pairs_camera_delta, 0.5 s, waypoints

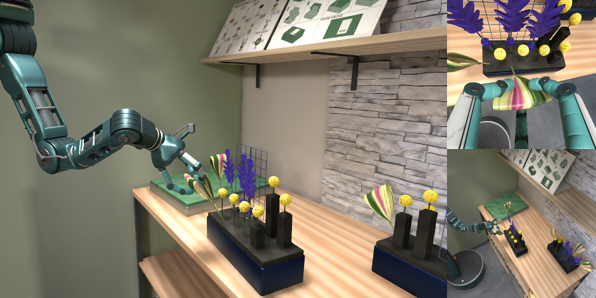R -75 93 828, 62 74 25, -7 37 -93, 29, tips 0 -22 151, 19 11 151, -21 12 151. Base. Camera 489, 1 -98 -21

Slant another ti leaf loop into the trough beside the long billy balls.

position x=+16 y=+39 z=+18 rotation rx=+2.0 ry=+0.7 rz=-3.3 grip=-15 thumb thumb_x=-1 thumb_y=+5 thumb_z=-2 index index_x=-7 index_y=+2 index_z=-2 middle middle_x=+13 middle_y=-14 middle_z=-8 | base forward=+0 left=+0 turn_left=+0.0
